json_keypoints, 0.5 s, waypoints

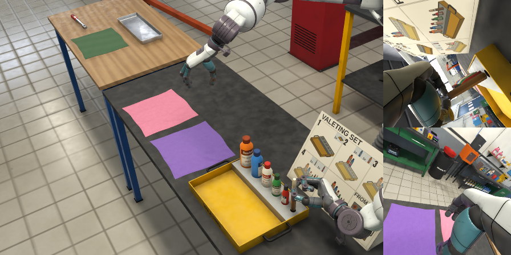R 852 -33 315, -2 -7 -100, 99 -11 -1, 69, tips 21 13 153, 30 102 155, 5 103 154. L 586 438 159, 89 -46 -4, 46 89 0, 2, tips 25 -42 133, 27 -72 135, 9 -56 78. Base. Camera 884 1460 1288, 1 -78 -63, -99 6 -9
{"right": {"points": [854.0, -24.2, 434.2, 807.6, -28.4, 315.0, 896.0, -37.8, 314.1], "thumb": [21.2, 13.4, 153.5], "index": [30.2, 102.4, 155.0], "middle": [5.2, 103.2, 154.5]}, "left": {"points": [479.2, 493.4, 164.1, 590.6, 448.0, 159.2, 580.7, 428.7, 159.3], "thumb": [24.6, -42.1, 132.8], "index": [26.9, -72.2, 135.0], "middle": [8.5, -56.1, 78.5]}, "base": [0.0, 0.0, 0.000]}

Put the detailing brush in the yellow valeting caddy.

{"right": {"points": [854.2, -24.7, 434.0, 807.5, -28.9, 314.8, 896.2, -38.3, 313.8], "thumb": [21.3, 13.5, 153.5], "index": [30.2, 102.6, 155.0], "middle": [5.3, 102.7, 154.5]}, "left": {"points": [478.3, 493.1, 159.1, 589.5, 447.1, 154.1, 580.4, 429.3, 154.2], "thumb": [25.8, -47.3, 130.7], "index": [27.5, -67.3, 132.9], "middle": [8.6, -56.1, 78.4]}, "base": [0.0, -0.2, 0.000]}
